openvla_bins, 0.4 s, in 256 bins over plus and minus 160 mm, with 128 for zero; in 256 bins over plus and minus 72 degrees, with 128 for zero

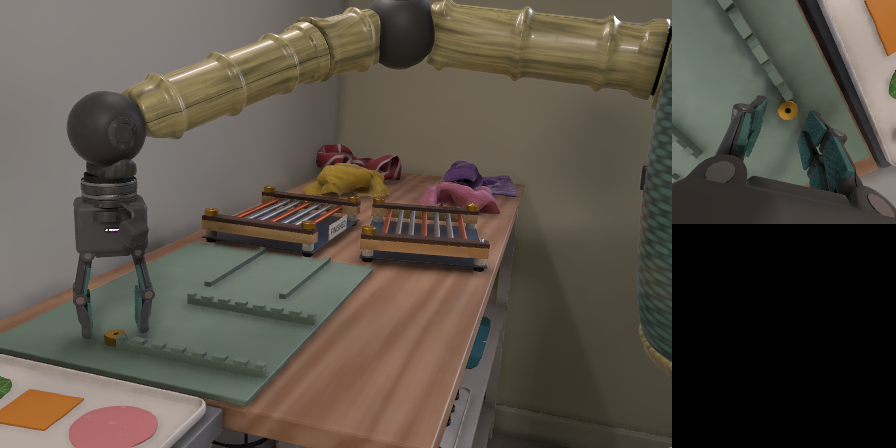R -275 113 841, -5 97 25, -93 5 -36, 52. Base. Camera 366, 5 -97 -24

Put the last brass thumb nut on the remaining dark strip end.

128 134 129 128 128 128 117 128 128 128
